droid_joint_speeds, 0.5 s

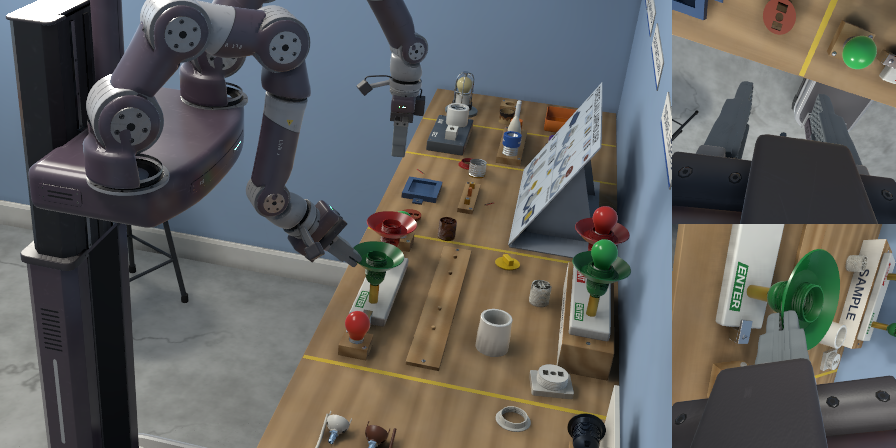R joints -35 31 57 101 -1 -57 -90, 386 45 927, 60 43 -67, 55 39 74, 2. L joints 38 34 28 86 0 32 -30, 391 447 989, 0 0 -100, 14 -99 0, 54. Torso joints 822. Base. Camera 690 -1415 1792, -20 86 -47, 97 25 5

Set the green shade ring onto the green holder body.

[0.01, -0.16, 0.04, 0.18, 0.01, -0.06, 0.00, 0.44, 0.00, 0.00, 0.00, 0.00, 0.00, 0.00, 0.00, 0.42, 0.000, 0.000, 0.000, 0.000]
